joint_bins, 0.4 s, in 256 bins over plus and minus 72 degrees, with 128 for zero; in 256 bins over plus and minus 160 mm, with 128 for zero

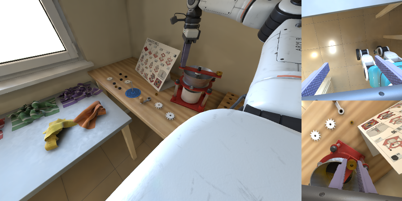R joints -16 114 18 71 112 -98 -48, 392 -593 229, 0 0 -100, 61 -79 0, 27. L joints 3 125 39 123 -37 98 -130, 257 270 308, 0 0 -100, 0 -100 0, 128. Torso joints 393. Base. Head -46 43. Camera 128 -59 467, 51 -52 -68, -72 -70 0

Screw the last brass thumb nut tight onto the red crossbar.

131 132 120 128 133 132 212 42 128 128 128 128 128 128 128 255 128 128 128 128 128 128
